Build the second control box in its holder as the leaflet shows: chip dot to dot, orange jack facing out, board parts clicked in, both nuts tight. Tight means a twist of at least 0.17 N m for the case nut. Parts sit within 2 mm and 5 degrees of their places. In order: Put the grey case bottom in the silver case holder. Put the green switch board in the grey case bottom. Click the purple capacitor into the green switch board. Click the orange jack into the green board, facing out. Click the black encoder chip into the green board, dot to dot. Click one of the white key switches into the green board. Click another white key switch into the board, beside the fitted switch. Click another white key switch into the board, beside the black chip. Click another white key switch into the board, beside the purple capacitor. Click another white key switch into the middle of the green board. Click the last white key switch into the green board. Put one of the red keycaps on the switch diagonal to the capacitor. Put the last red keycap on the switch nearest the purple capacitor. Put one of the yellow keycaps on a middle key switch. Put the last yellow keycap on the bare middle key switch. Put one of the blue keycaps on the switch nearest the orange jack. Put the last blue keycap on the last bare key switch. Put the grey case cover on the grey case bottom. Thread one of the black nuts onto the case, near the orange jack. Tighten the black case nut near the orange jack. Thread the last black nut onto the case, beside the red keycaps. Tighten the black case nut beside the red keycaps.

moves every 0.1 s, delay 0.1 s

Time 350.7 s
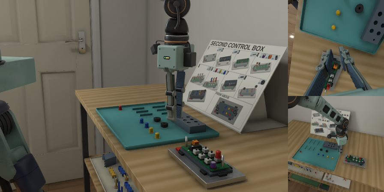C514 R520561452500600500558500582021e453434459

R476501546501503501500
R476501546501503500500
R476501547500504500500
R476502547500504501500
R476503547500504501500
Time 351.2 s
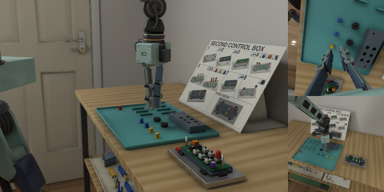C514 R506562477501600500564500577021e445428472

R476503546500504501500
R477503546501504500500
R476504547501504500500
R476504547500504500500
R476505547500504500500
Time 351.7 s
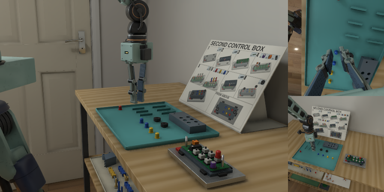C514 R492563502500600500569500572021e437426486

R477507546501505500500
R477508544501505501500
R480508539500505501500
R483509532500506500500
R488510525501506500500
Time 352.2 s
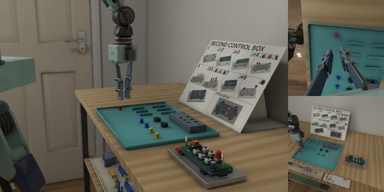C514 R479567526499600499576501566021e431429499

R493510514501505500500
R497510506500503500500
R499506502
hold
hold
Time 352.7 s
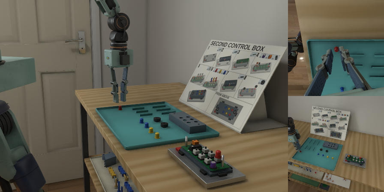C514 R475572533500600499580501560021e429432505

hold
R500506500
R500511500
R500512500
R500509500
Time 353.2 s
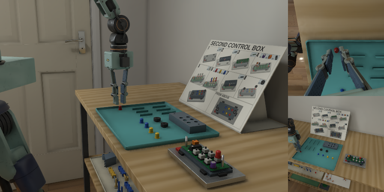C514 R475574533500600500580500560021e431434506

R500507500
R500504500
R500502500
hold
R500500500500500500480
